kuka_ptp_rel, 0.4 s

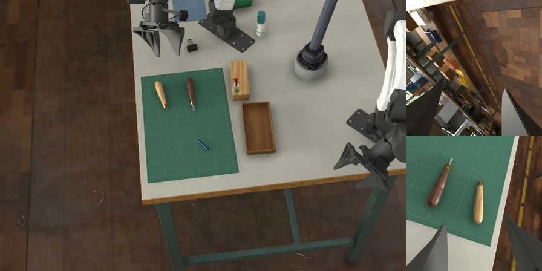R joints -38 -17 137 47 47 60, 307 -308 111, 54 44 -71, 83 -18 52, 73. L joints -35 -34 140 37 52 2, 297 337 120, 74 -23 -63, -17 85 -51, 75. Camera 1051 635 1536, -36 -40 -85, -68 73 -5

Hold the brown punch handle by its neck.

R: PTP_REL {A1 15.91, A2 0.78, A3 -4.89, A4 -2.63, A5 7.08, A6 -22.58}
R: GRIP(59.0)
